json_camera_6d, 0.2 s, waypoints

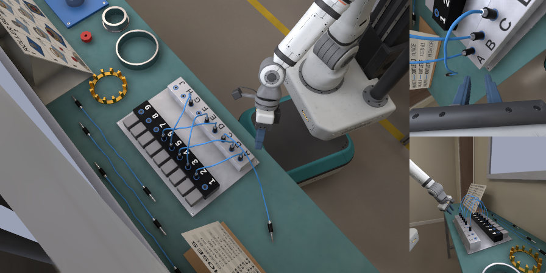R 161 17 1187, -10 85 51, 11 -50 86, 25. Base. Camera 1195, 2 -39 -92
{"arm": {"position": [0.161, 0.017, 1.187], "rotation": [-0.989, -0.141, 0.049, 0.114, -0.503, 0.857], "gripper": 0.025}, "base": [0.000, 0.000, 0.000]}

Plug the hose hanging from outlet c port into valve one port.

{"arm": {"position": [0.186, 0.056, 1.171], "rotation": [-0.668, -0.362, 0.650, 0.744, -0.334, 0.579], "gripper": 0.025}, "base": [0.001, 0.000, 0.000]}
